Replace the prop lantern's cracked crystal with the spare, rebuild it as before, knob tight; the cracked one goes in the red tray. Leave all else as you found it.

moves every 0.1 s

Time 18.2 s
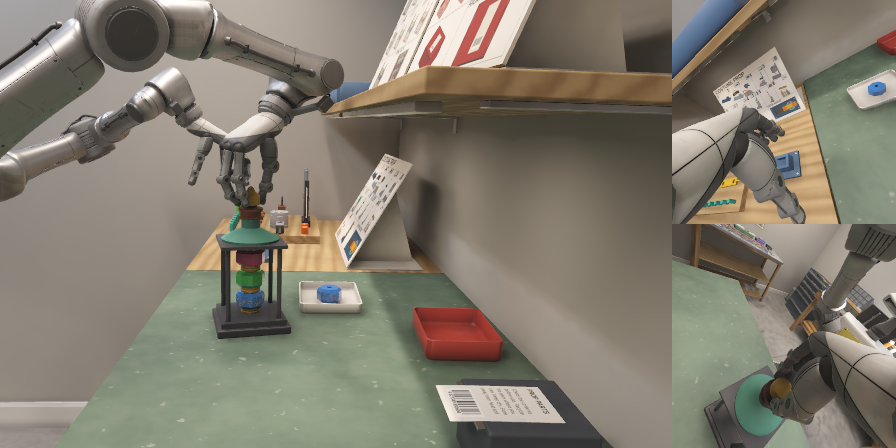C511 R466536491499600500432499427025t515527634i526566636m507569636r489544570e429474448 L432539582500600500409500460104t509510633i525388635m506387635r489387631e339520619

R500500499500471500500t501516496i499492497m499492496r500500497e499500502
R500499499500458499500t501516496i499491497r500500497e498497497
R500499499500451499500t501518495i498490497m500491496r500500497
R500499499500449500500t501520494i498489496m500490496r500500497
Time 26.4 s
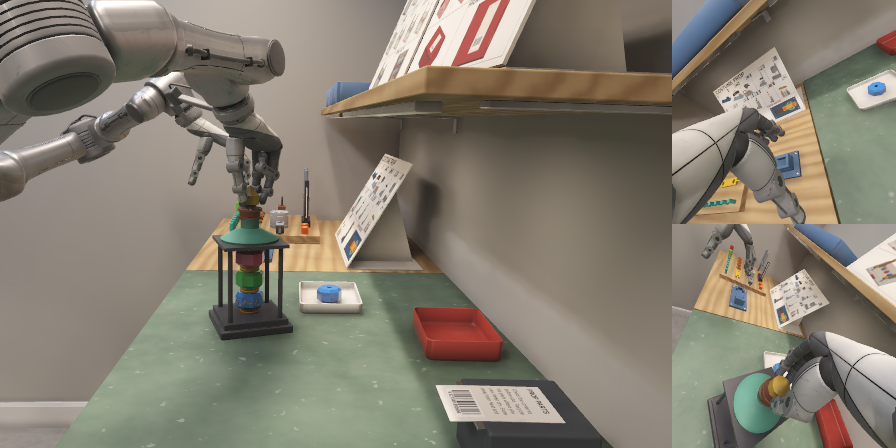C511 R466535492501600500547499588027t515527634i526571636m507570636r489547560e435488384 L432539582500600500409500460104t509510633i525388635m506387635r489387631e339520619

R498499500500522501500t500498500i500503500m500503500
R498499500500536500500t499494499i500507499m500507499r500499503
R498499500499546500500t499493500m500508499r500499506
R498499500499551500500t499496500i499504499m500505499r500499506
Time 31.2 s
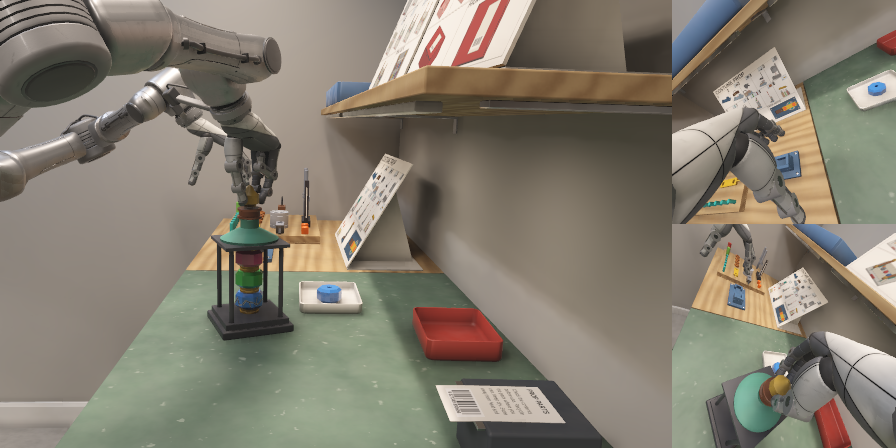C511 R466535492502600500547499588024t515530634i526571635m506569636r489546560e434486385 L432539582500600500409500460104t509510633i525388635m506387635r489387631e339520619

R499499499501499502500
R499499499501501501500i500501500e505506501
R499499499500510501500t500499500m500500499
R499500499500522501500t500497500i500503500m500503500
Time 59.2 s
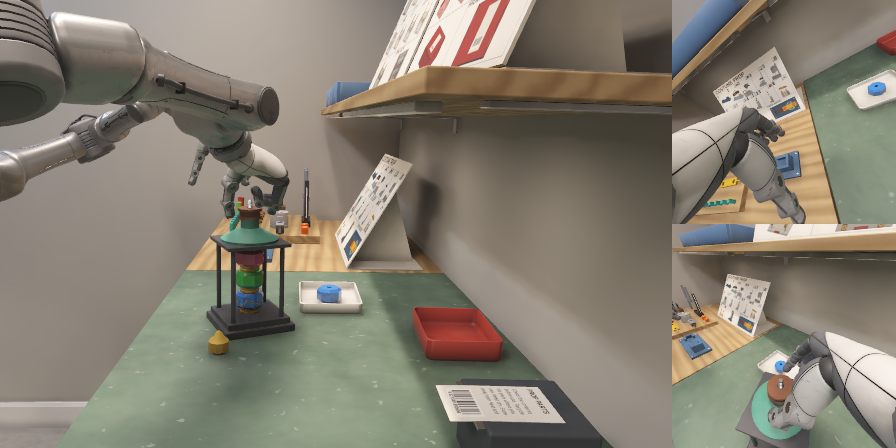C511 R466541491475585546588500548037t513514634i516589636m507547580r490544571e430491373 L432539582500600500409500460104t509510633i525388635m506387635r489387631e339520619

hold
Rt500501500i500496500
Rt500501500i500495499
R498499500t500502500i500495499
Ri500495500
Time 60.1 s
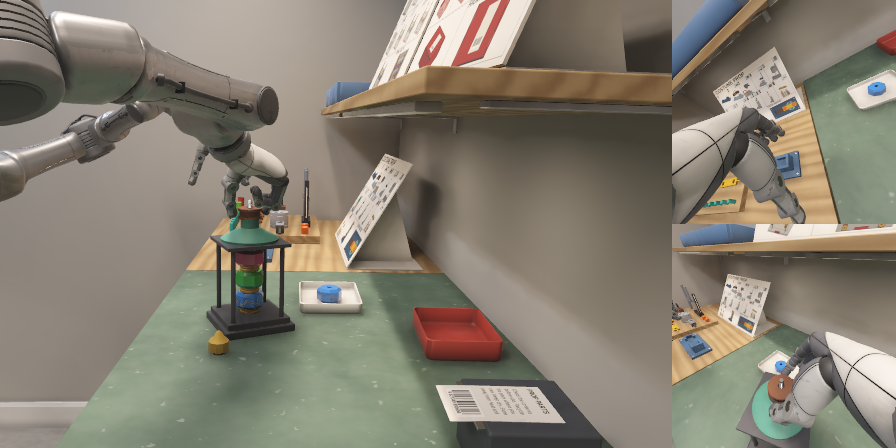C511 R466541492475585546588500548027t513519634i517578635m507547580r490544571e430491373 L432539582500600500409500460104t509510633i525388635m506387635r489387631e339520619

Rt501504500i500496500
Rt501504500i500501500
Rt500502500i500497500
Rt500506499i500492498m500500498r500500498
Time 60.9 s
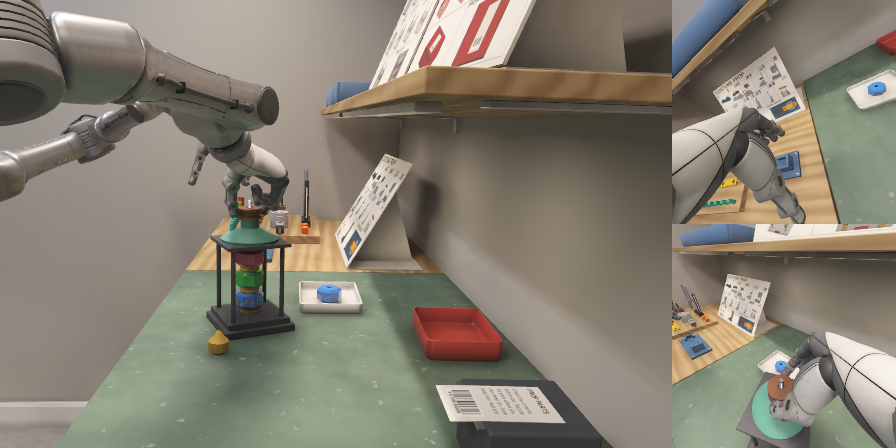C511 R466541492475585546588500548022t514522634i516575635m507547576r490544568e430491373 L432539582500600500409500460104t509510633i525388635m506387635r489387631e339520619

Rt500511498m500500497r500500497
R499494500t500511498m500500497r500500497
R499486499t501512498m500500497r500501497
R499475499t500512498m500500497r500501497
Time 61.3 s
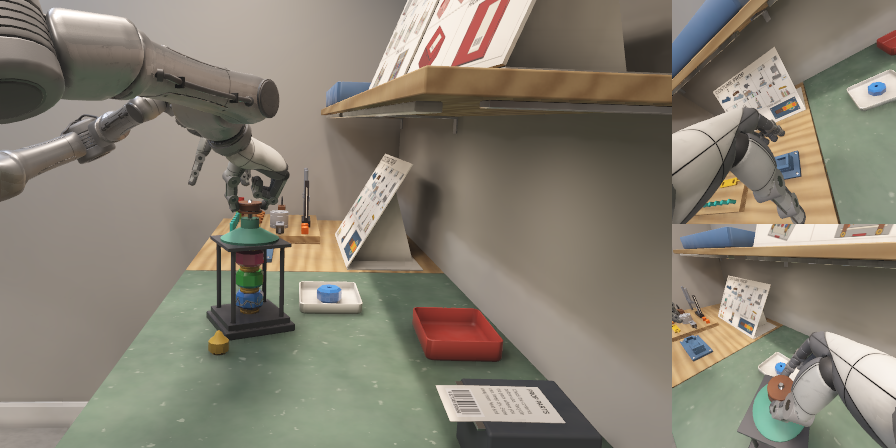C511 R466537491475585546588500548022t514522634i516575635m507547572r490544564e430490373 L432539582500600500409500460104t509510633i525388635m506387635r489387631e339520619

R499466499t500512498m500500497r500501497
R503464497t500512498m500500497
R509469493t500512498m500501498r499501498
R514482489500502500500t500512498m500501498e498498500
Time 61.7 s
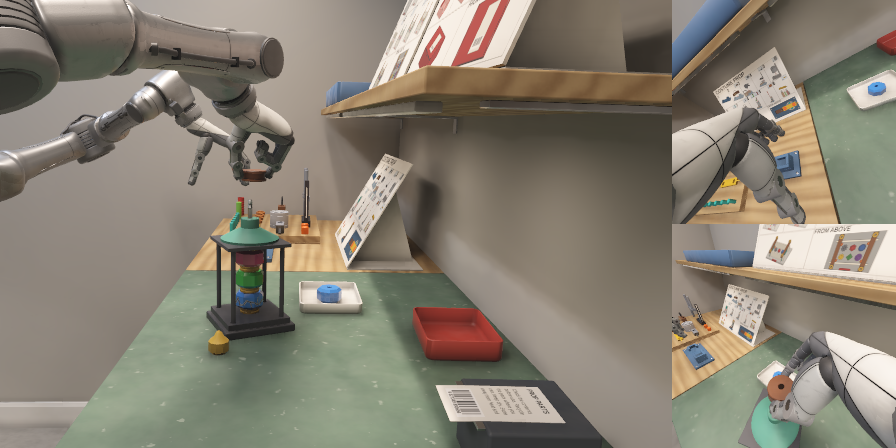C511 R469524490475585546588500548023t514522634i516575635m507548569r489545561e429489372 L432539582500600500409500460104t509510633i525388635m506387635r489387631e339520619

R517496485500504500500t500512498r500502499
R520509481500507499500t500512498
R524523476500511499500t500512498
R525533475500513500500t500512498
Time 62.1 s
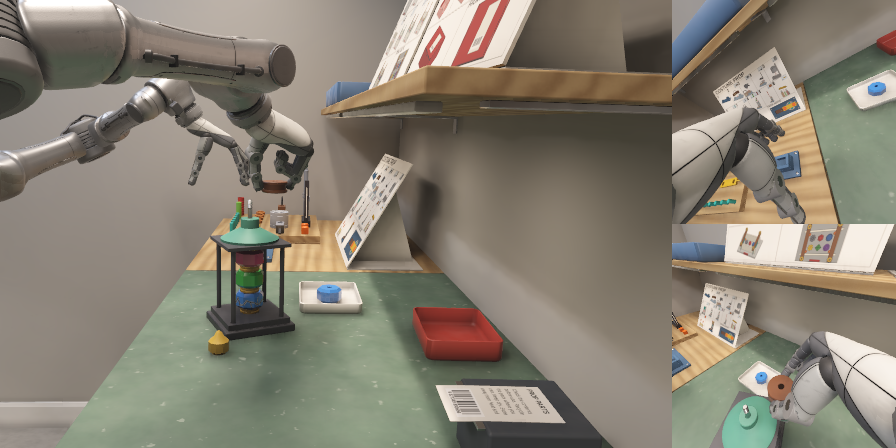C511 R479530482481585549593500536023t514522634i516575635m507548568r489547560e427490369 L432539582500600500409500460104t509510633i525388635m506387635r489387631e339520619

R524538478500512500500t499511498
R524542485500511500500t499511498e504505501
R523544492500509499500t499512498e509503508
R522545499500507499500t499512498e515504514
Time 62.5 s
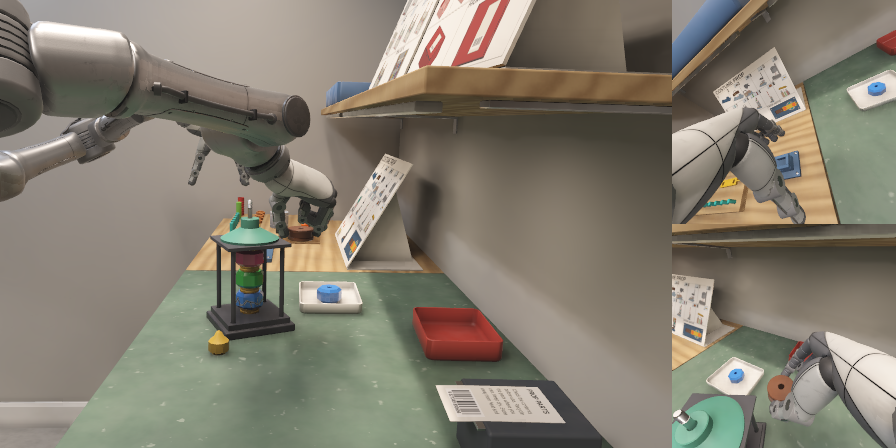C511 R489546476488585552597500523023t514522634i516575635m507548568r489547560e429493368 L432539582500600500409500460104t509510633i525388635m506387635r489387631e339520619

R520546504500506500500t499512498
R519546509499505500500t499512498
R519546511t499512498
R517542512500502499500t499512498
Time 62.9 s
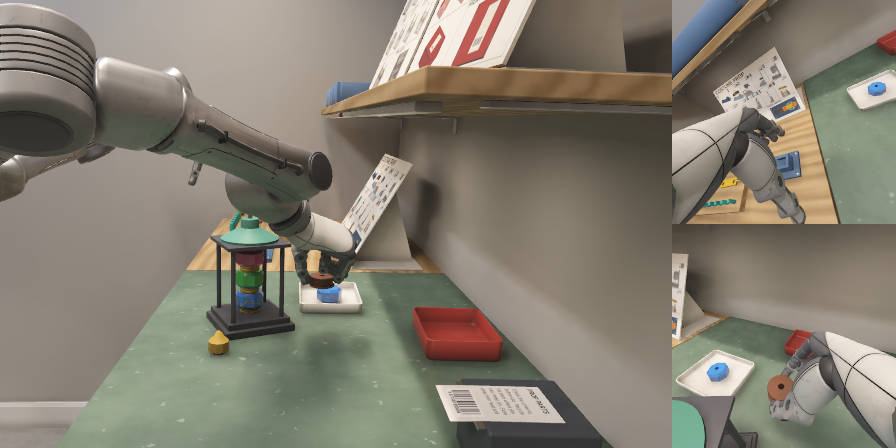C511 R499569480491585552599501517023t514522634i516575635m507548568r489547560e437497377 L432539582500600500409500460104t509510633i525388635m506387635r489387631e339520619

R514537510500502499500t499512498i502488497e519507527
R510531507500502499500t499512498
R506528505t499512498
R503524503t499512498i502489498
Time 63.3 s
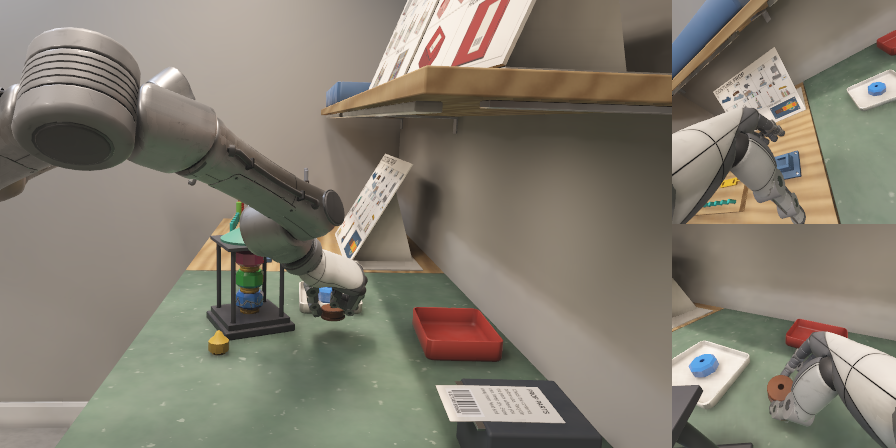C511 R504583483492585552599500515023t514522634i516574635m507548568r489547560e443500386 L432539582500600500409500460104t509510633i525388635m506387635r489387631e339520619

R501520501t499512498e509513507
R499513501t499512498e506511503
R499509499t499511498i501490498e505508503
R499504500t499505499i500495499e503504503
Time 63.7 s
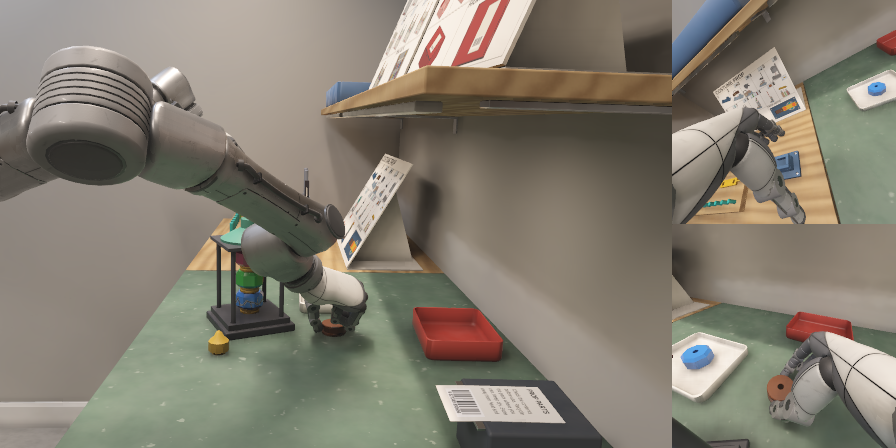C511 R504589484492585552599500515023t514522634i517575636m507548568r489547560e445504387 L432539582500600500409500460104t509510633i525388635m506387635r489387631e339520619

R499502500t500499500i499500500e503503504
R499501500i500501500e502502502
Rt500499500e502502502
Rt500499500i501501500
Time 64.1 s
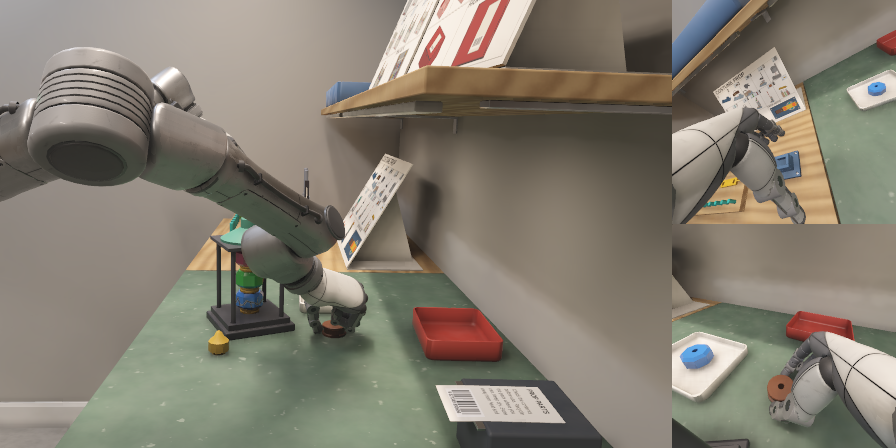C511 R504589484492585552599500515025t514521634i517577636m507548568r489547560e446504388 L432539582500600500409500460104t509510633i525388635m506387635r489387631e339520619

Rt500498500
Rt499494500i500505500m500500501r500499501
Rt498489500i500511499m500499506r500498505
Rt498487500r500497507
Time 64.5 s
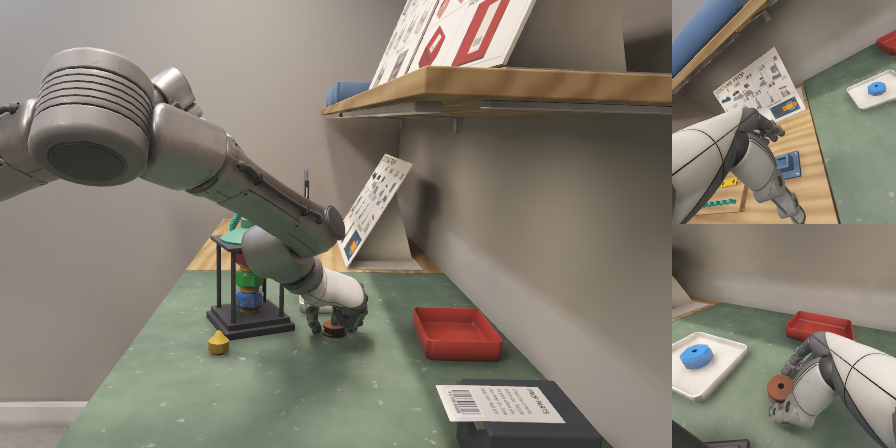C511 R504589484492585552599500515032t513517634i517585635m507547571r489545563e446504388 L432539582500600500409500460104t509510633i525388635m506387635r489387631e339520619

Rt498488500i499506500m500500506r500497507
Rt498490500m500500506r500499506
R499496494m500500506
R500490487t499496500m500500505r500500503
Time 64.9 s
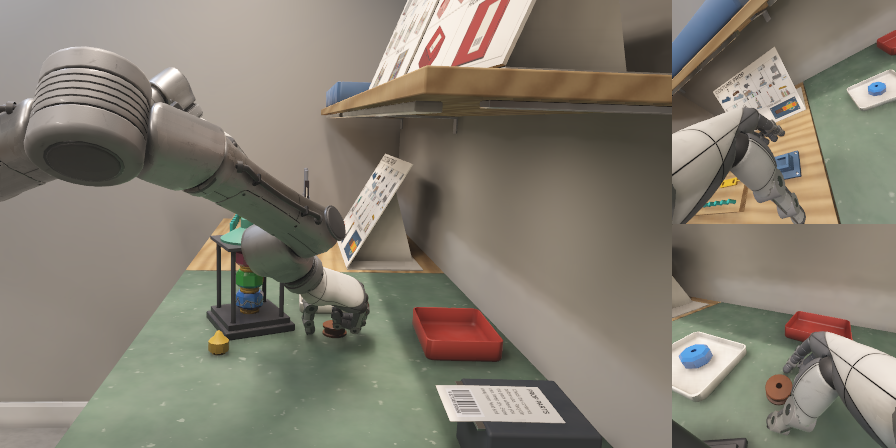C511 R504588482492585552599500515044t511507634i516588636m507547579r489544570e445504387 L432539582500600500408500460104t509510633i525388635m506387635r489387631e339520619

R500481482t501507500i500496500
R497474480t502511500i500495500m500500501
R494467480500500500500t501510500i500495500
R490460482499500500500t500499500
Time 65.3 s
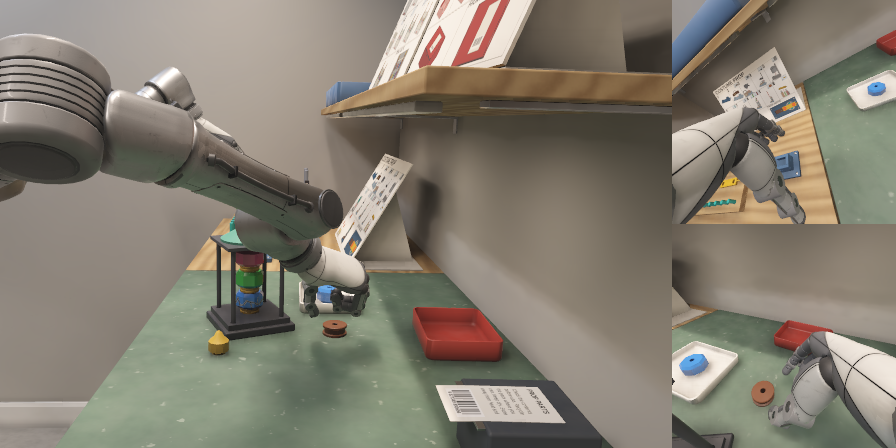C511 R504576474493585552599500514032t513517634i516583636m507547580r489543571e439503376 L432539582500600500409500460104t509510633i525388635m506387635r489387631e339520619

R485455485499500500500t500502500i501492499m500500498r500500498
R480453488499500500500t500499500i500499500m500499500r499500500e479486482
R474453494498500500500t500503500r500500501
R468456502t500499500i500502500m500500501r500500501
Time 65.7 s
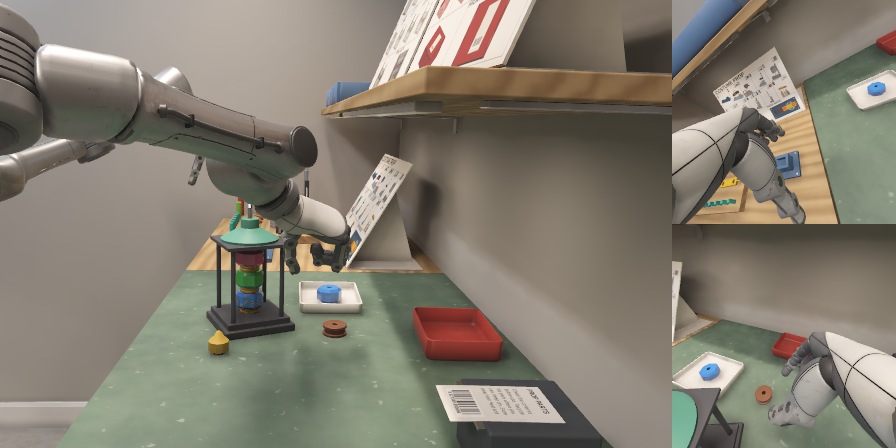C511 R495557469494586550599499514031t513516634i516581636m507546580r489543571e430497367 L432539582500600500409500460104t509510633i525388635m506387635r489387631e339520619

R464461510497499500500t500504500i500496500
R462465517496499500500t500501500i500501500
R461468522496500501500t500502500i500499500e494477512
R462472526496500500500t500502500i500502500e496475518
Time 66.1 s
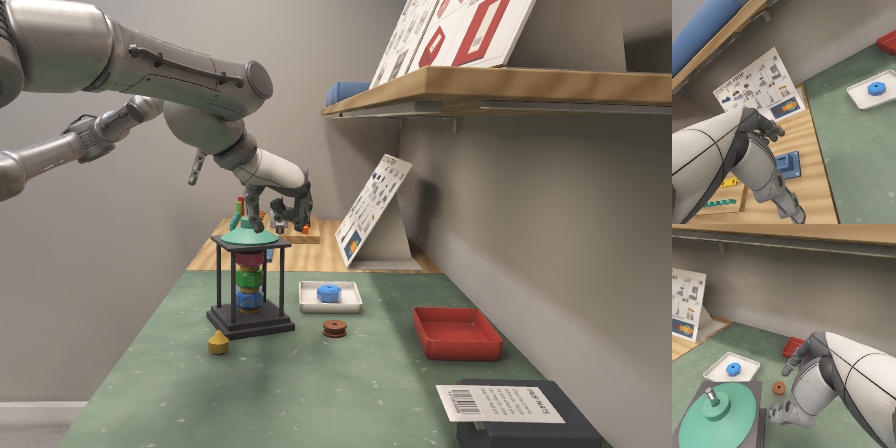C511 R479542476494588547599499514029t513518634i516581635m507547580r489543571e425489367 L432539582500600500409500460104t509510633i525388635m506387635r489387631e339520619

R466477526496499500500
R472482522496499500500
R480487516497500500500
R488491509
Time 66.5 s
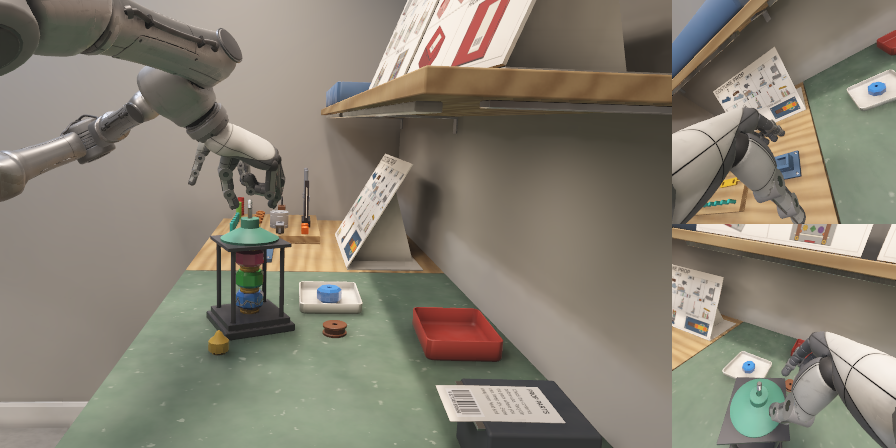C511 R468536484495591542599499514028t514520634i516581635m507547580r489543571e424481374 L432539582500600500409500460104t509510633i525388635m506387635r489387631e339520619

R493495504
hold
R498499500
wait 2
R498508506
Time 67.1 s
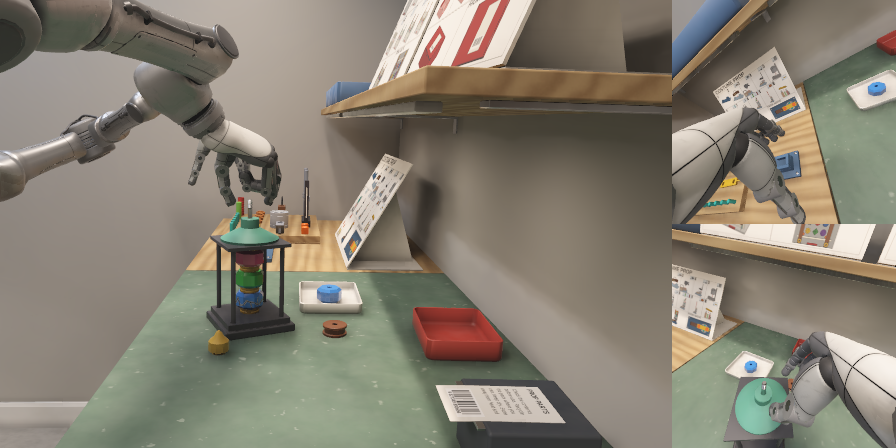C511 R467535484494591542599499514028t514520634i516581635m507547580r489543571e424480375 L432539582500600500409500460104t509510633i525388635m506387635r489387631e339520619

R498516513499500501500t500502500i500498500
R498519515t501505500i500495500
R498518513500500500500i500495500e508496517
R497513509t501504500i500495500
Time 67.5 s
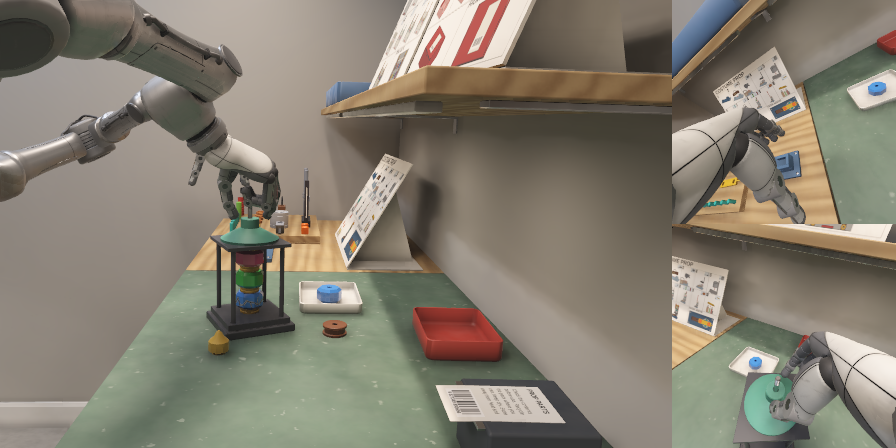C511 R467542490493591541599501514024t514523634i516578636m507547580r489543571e427479382 L432539582500600500409500460104t509510633i525388635m506387635r489387631e339520619

R497508505t501504500i500495500
R498503502i500495500
Rt501504500i500495500
Rt501504500i500494500
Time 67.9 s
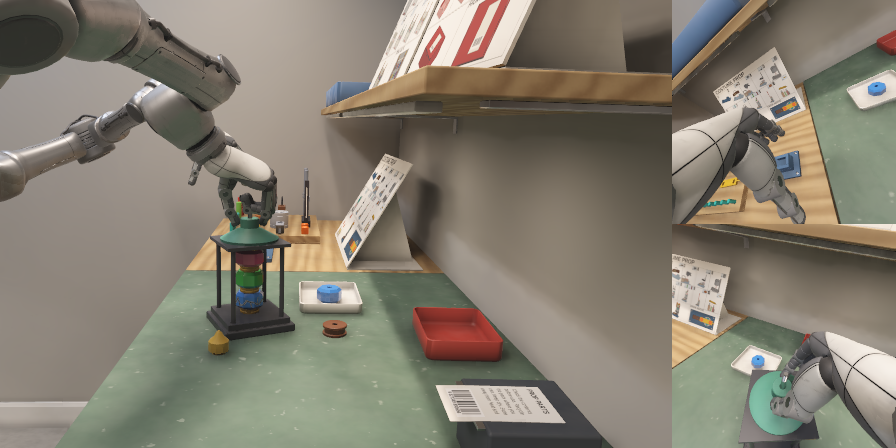C511 R466545492494591541599500514016t515527634i517572636m507547580r489543571e428478384 L432539582500600500409500460104t509510633i525388635m506387635r489387631e339520619

Rt500501500i500498500
Rt500506499i500493498m500500499r500500499
Rt501513497i502486496m500500496r500500497
Rt501517495i502483494
Rt501517495m500500497r500500497
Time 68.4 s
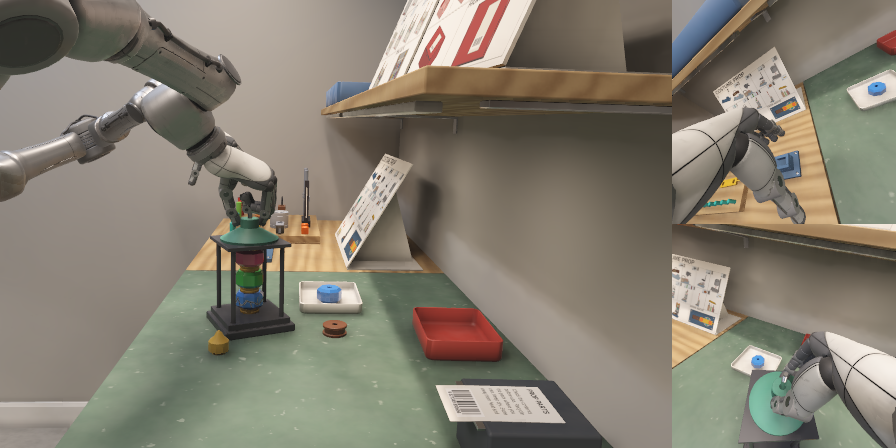C511 R466545492494591541599500514014t515528634i516570635m507547577r489543569e428479384 L432539582500600500409500460104t509510633i525388635m506387635r489387631e339520619

R499498499t501518495i502482494m500500497r500500497
R499490499t501518495i503482495m500500497r500500497
R499480500t501518496m500500497r500500497
R499467500t501518495m500500497r500501497
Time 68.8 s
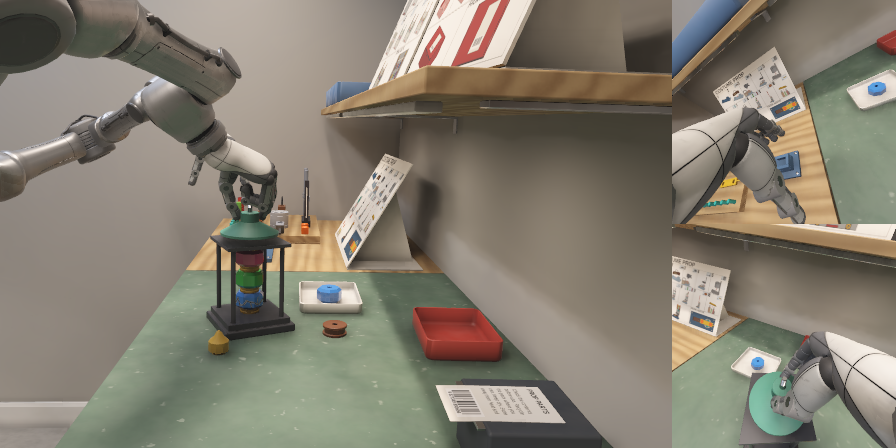C511 R466541492494591542599500514014t515529634i516570635m507547574r489543565e427478383 L432539582500600500409500460104t509510633i525388635m506387635r489387631e339520619

R499458499t501518495m500500497r500501497
R498456500t501518495m500500497r500501497e492491500
R497459504t501518495m500500497e493489505
R492469515t501518495m500501497r500501498e498488515
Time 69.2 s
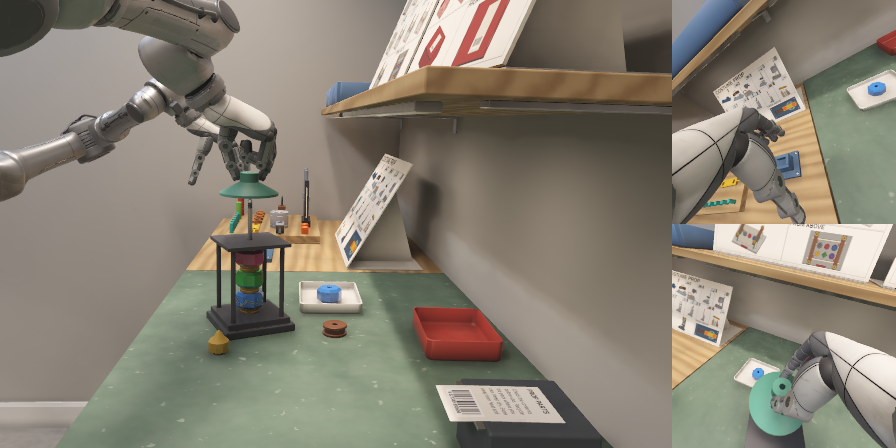C511 R465523493494591542599500514014t515529634i517570635m507547570r489545562e423474382 L432539582500600500409500460104t509510633i525388635m506387635r489387631e339520619

R488481526t501518495e501487525
R485497535t501518495r500502499e504486534
R485512540t501518495e507488539
R486528539t501518495e510492541
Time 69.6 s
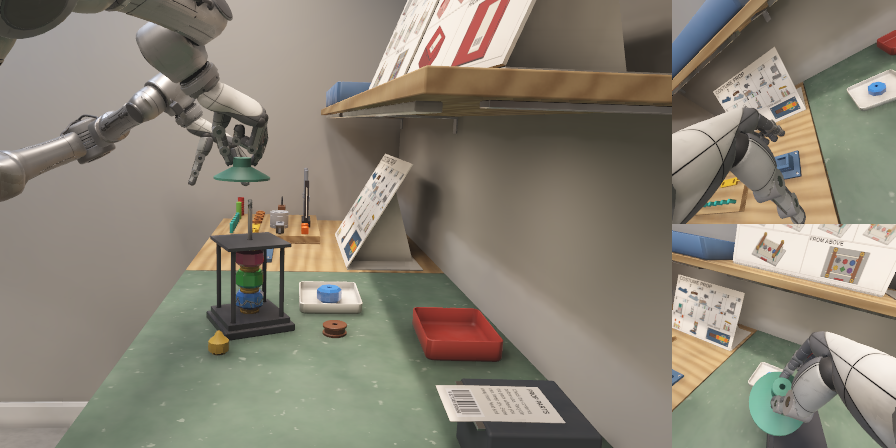C511 R460521507494591541599500514014t515529634i516570635m507548568r489546560e424469396 L432539582500600500409500460104t509510633i525388635m506387635r489387631e339520619

R487539535t501518495e511496540
R488544530t501518495e511499540
R488546528t501518495e510502541
R488547527t501518495e510504543
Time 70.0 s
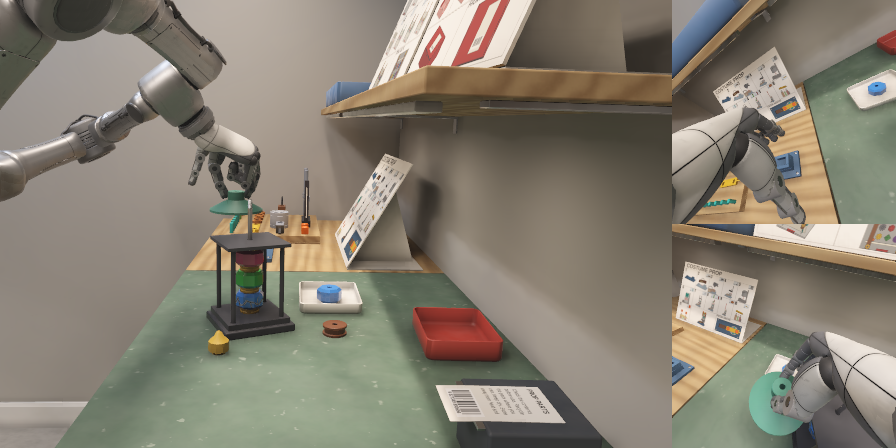C511 R455537519494591541599500514014t515529634i516570636m507548568r489547560e427467413 L432539582500600500409500460104t509510633i525388635m506387635r489387631e339520619

R489547526t501518495e510507545
R489548525t501518495e510510547
R489547524t501518495e509513547
R490544522t501518495e509516544
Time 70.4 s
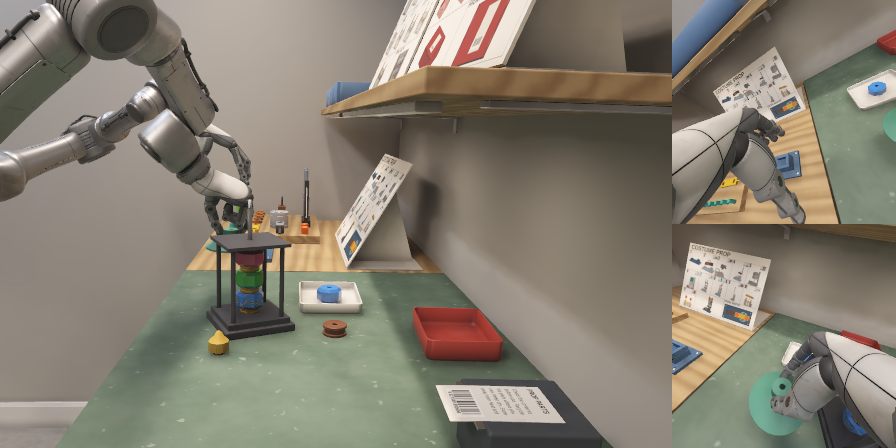C511 R449561532494591541599500515014t515529634i516570635m507548568r489547560e430471433 L432539582500600500409500460104t509510633i525388635m506387635r489387631e339520619

R491540519t501518495e508518539
R493535513t501518495e508518532
R496530508t501518495e507517524
R498524503t501518495e507514517
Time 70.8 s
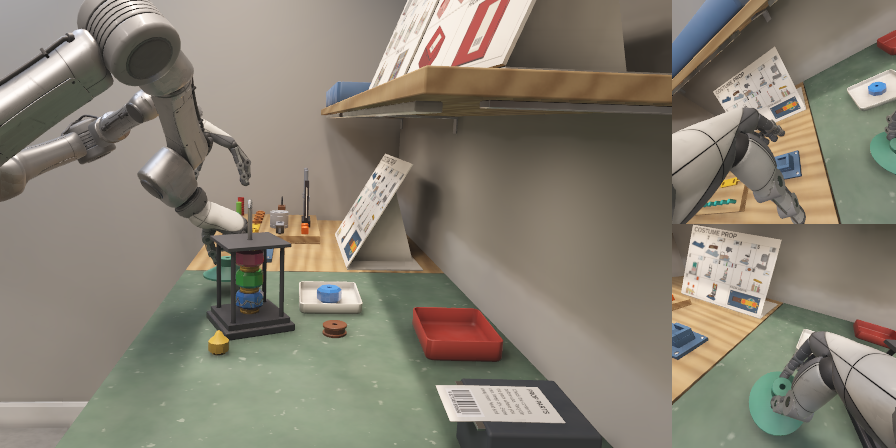C511 R446576539494591541599500514014t515529634i516570636m507548568r489547560e433478447 L432539583500600500409500460104t509510633i525388635m506387635r489387631e339520619

R499519500t500518495e507513511
R499513499t500518495e505509507
R499509498t500513497i502486496
R499505498t500505499i501495499
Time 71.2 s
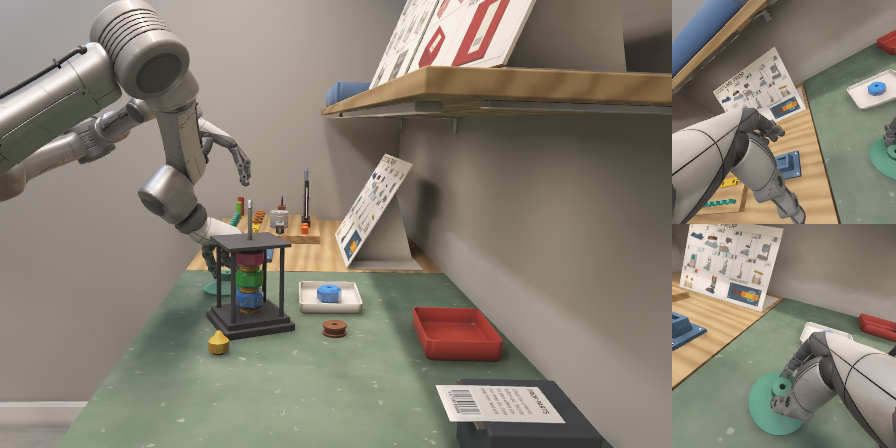C511 R446583540494591542599500514014t515529634i516570636m507548568r489547560e434481450 L432539582500600500409500460104t509510633i525388635m506387635r489387631e339520619

Rt500499500i500501500
hold
Rt500499500i500501500
R500500499
Rt500497500i500503500
Rt499494500i500507500m500499504r500499503
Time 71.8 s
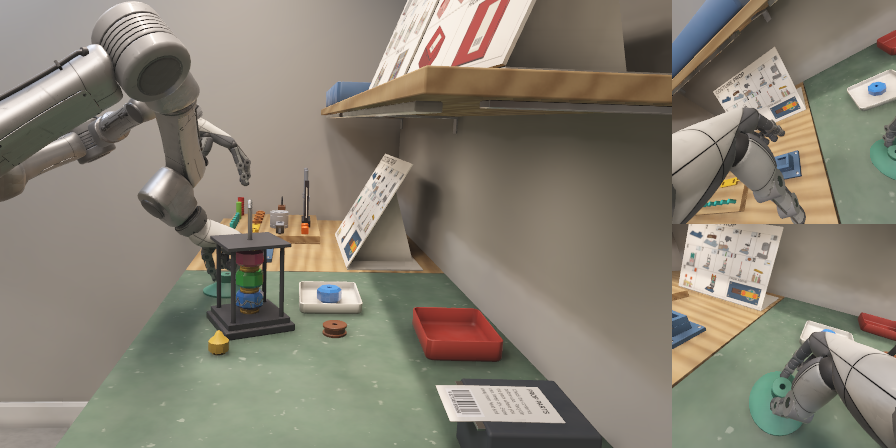C511 R446584539494591541599500514018t515526634i517573636m507548568r489547560e435482451 L432539582500600500409500460104t509510633i525388635m506387635r489387631e339520619

Rt499492500i500509500m500499507r500499506
Rt499495500m500498508
Rm500500507r500499506
Rm499500505r500498505
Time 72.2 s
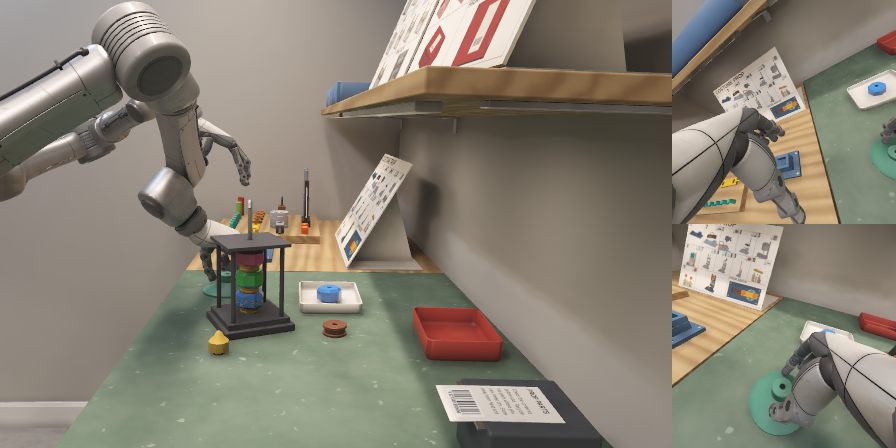C511 R446584539494591541599500514028t513519634i517582636m507546576r489545567e435482451 L432539582500600500409500460104t509510633i525388635m506387635r489387631e339520619

Rr500498504
Rt500501500m500500502
R500498498r500500501
hold
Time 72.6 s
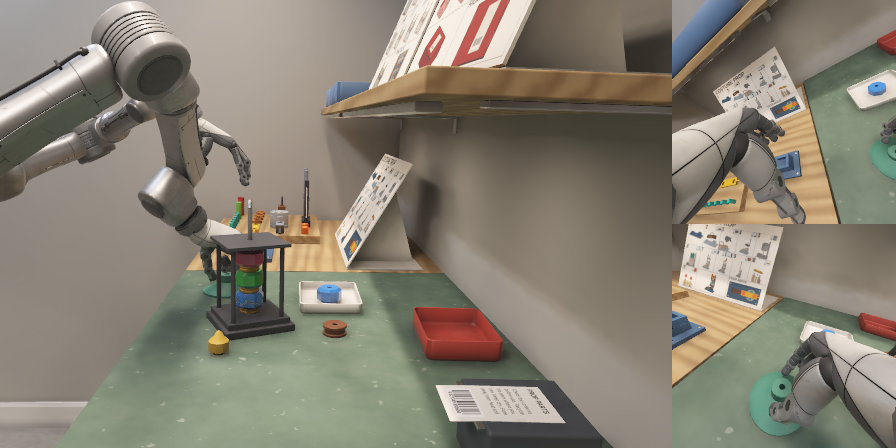C511 R446584539494591541599500514028t514520634i517582636m507547580r489544571e435482450 L432539582500600500409500460104t509510633i525388635m506387635r489387631e339520619

hold
hold
R500491493
R501482487500499500500
R502475483499499500500
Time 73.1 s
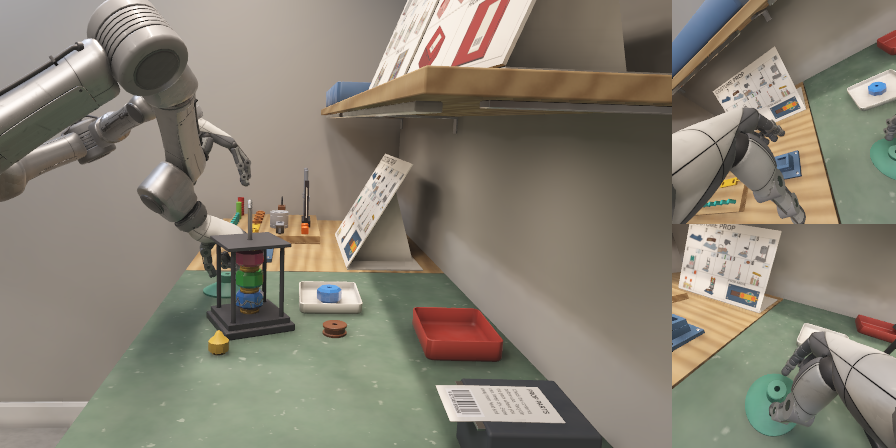C511 R447580537494591541599500515028t514520634i517582636m507547580r489544571e434479446 L432539583500600500409500460104t509510633i525388635m506387635r489387631e339520619

R504470481498498500500
R506464481497496499500e491482469
R509460480496495498500e490483466
R511455479494494498500e493487462
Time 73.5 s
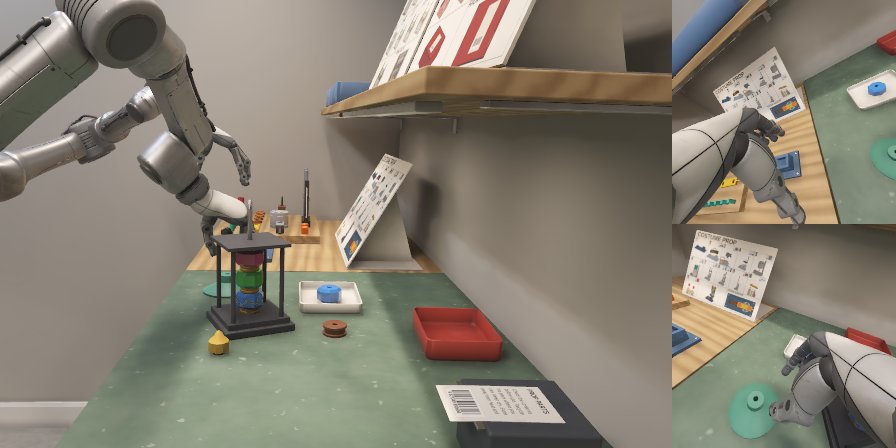C511 R450565529494593537598499520028t514520634i517582636m507547580r489544571e431471433 L432539582500600500408500460104t509510633i525388635m506387635r489387631e339520619

R512453478493492498500e495492460
R513454476493491498500e496496459
R513456472493492498500e497500460
R513460467493492498500e497503459
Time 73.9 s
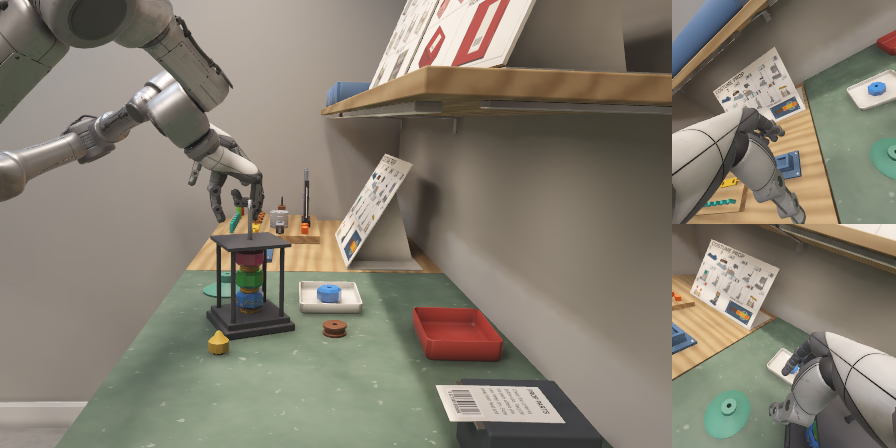C511 R456546519494596527595498531028t514520634i517582636m507547580r489544571e428468415 L432539582500600500409500460104t509510633i525388635m506387635r489387631e339520619

R512465463493491497500e497505459
R512472460493491497500e497507460
R512479459493492497500
R511487464494494497500
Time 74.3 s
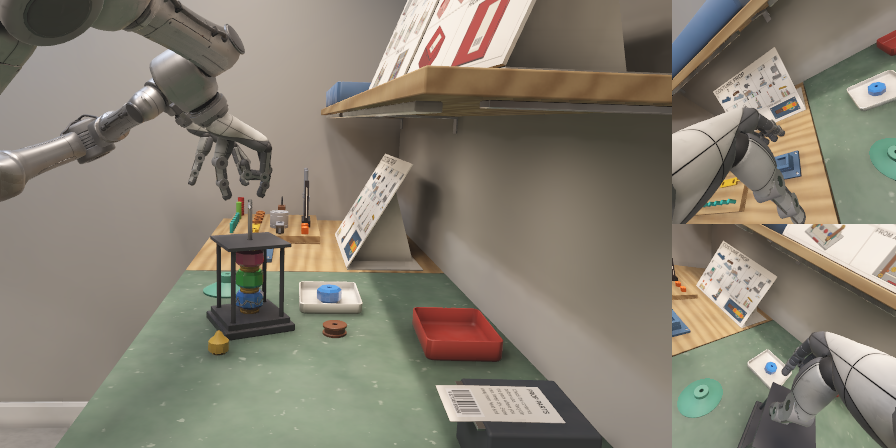C511 R462534502496599516590497543028t514520634i517582636m507547580r489544571e427471397 L432539582500600500408500460104t509510633i525388635m506387635r489387631e339520619

R509493473496496498500
R507498482498497499500
R506500489
R503500494499499500500
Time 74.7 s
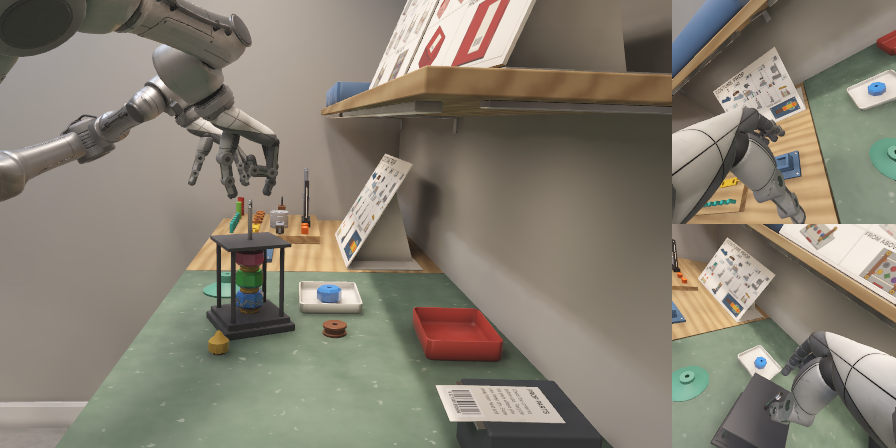C511 R466533493497599513588497547028t514520634i517582636m507547580r489544571e427474389 L432539582500600500409500460104t509510633i525388635m506387635r489387631e339520619

R500500498
hold
hold
hold
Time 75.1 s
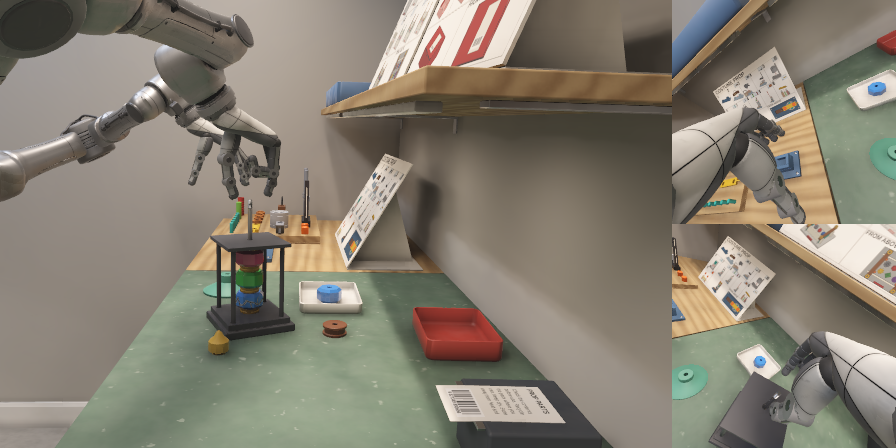C511 R466533493497599512588497548028t514520634i517582636m507547580r489544571e427474389 L432539582500600500409500460104t509510633i525388635m506387635r489387631e339520619

hold
Rt500498500i500503499m500500501
Rt497484501i500520497m499505513r500500506
Rt494464497i503540490m498530536r498510529
Rt493452488i507551480m498566537r497548549
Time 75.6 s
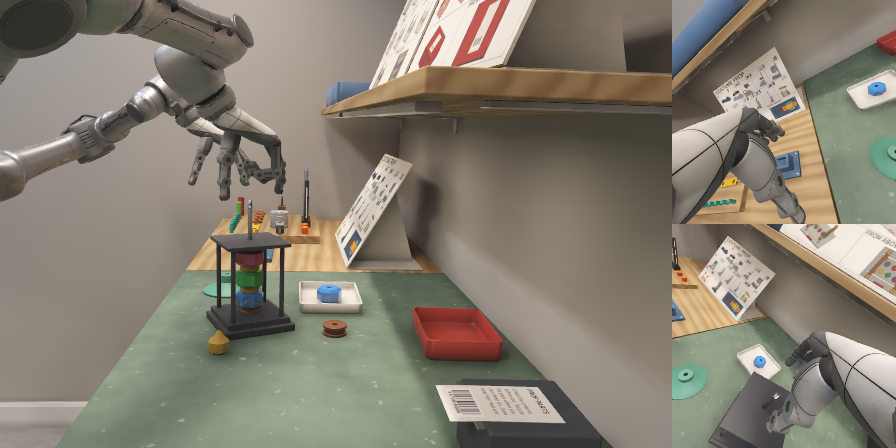C511 R466533493497599512588497548074t510495634i518611630m505561607r489547590e427474389 L432539582500600500409500460104t509510633i525388635m506387635r489387631e339520619

Rt495457480i508536483m500582519r498583536
Rt497474483i506522485m502562500r499587507
Rr503555488
Rt500497496m501514494
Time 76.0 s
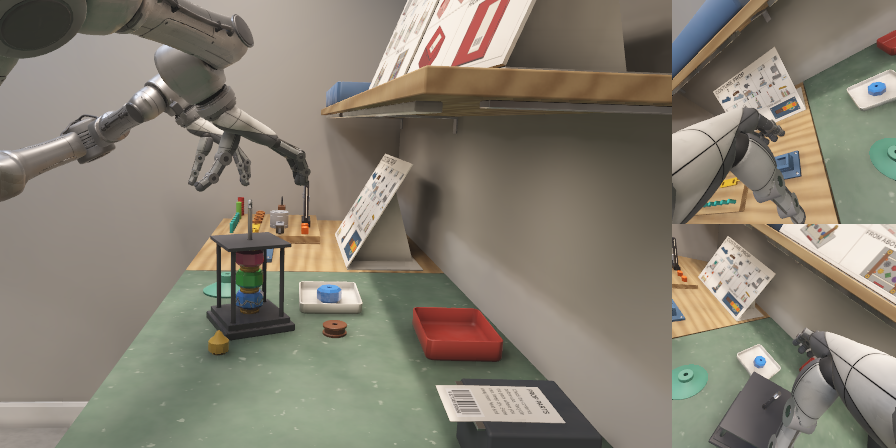C511 R466533493497599512588497548103t506461616i525641612m507636616r488639611e427474389 L432539582500600500409500460104t509510633i525388635m506387635r489387631e339520619

Ri500502499m500508496r502507496
R499505499t500502501i500497503m500499503r501498504
R499516499500501499500t501506504i500493507m500492508r500493508
R499528499t500507507i500490509m500488511r500489510e505502506
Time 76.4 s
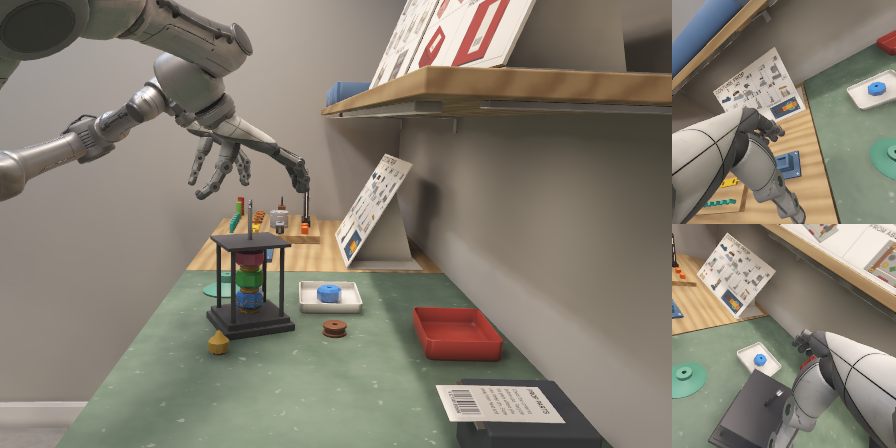C511 R466538493498599512588496547103t506465617i525637616m507636619r489637615e427475389 L432539582500600500409500460104t509510633i525388635m506387635r489387631e339520619

R498536500500501500500t501511509i500489510m500489510r500488509e507503508
R498536500t501512508i500489509r500492506e509505508
R499530499t500505503i500495504m500495503r500495504e509506507
R499521499t500501501i500495504m500494504r500496503e507505506
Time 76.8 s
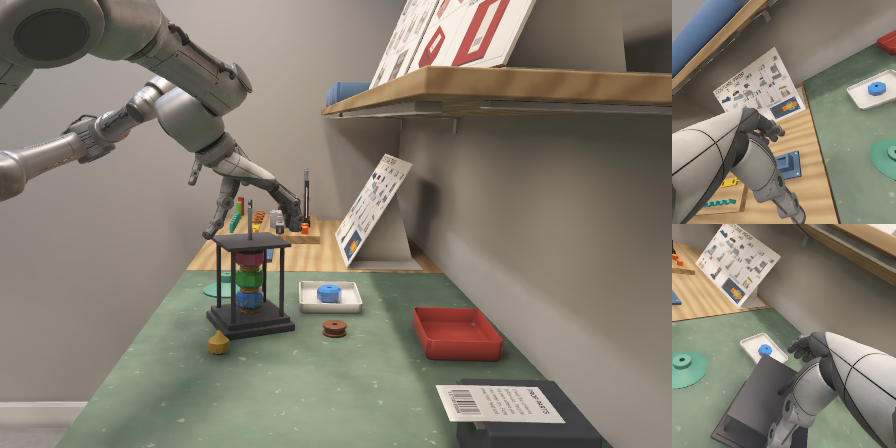C511 R466552493497599512588497547103t507475626i525627626m506626627r489627623e430476392 L432539582500600500409500460104t509510633i525388635m506387635r489387631e339520619

R499513499i500495504m500494504r500495503e505504504
R499508499t500500499r500495503e503502503
Rt500503500i500493504m500494503r500496503
Rt501505501i500493504m500495503r500496503
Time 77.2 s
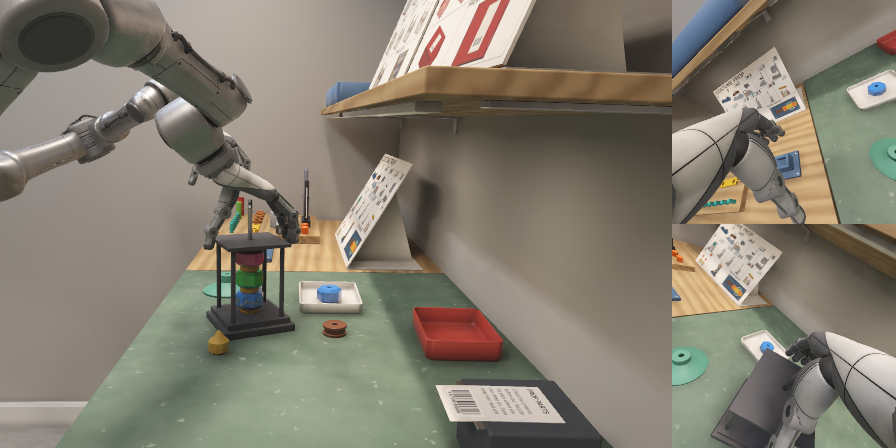C511 R466555493498599512588497547103t507478627i525620631m506619632r489621627e431477393 L432539582500600500409500460104t509510633i525388635m506387635r489387631e339520619

Rt501505502i500494504m500495503r500496503
Rt501505502i500494503m500495502r500495503
Rt500505503i500493503m500495502r500495503
Rt500505503i500493502m500495501r500495502
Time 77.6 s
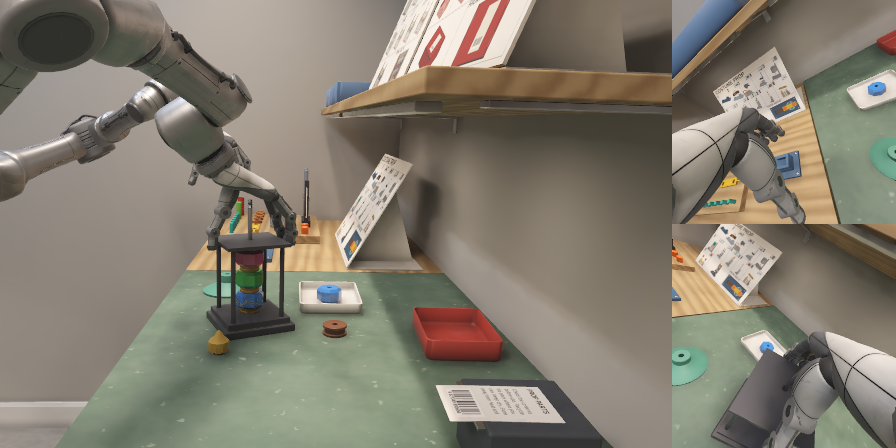C511 R466555493498599512588497547103t508483629i525612635m506613635r489615630e431477393 L432539582500600500409500460104t509510633i525388635m506387635r489387631e339520619

Rt500504503m500496501r500495501
R499500499t501505503i500499500m500495500r500495501
Rt500500499m500495500r500495500
Rt500502500i500499500m501500500r500494500
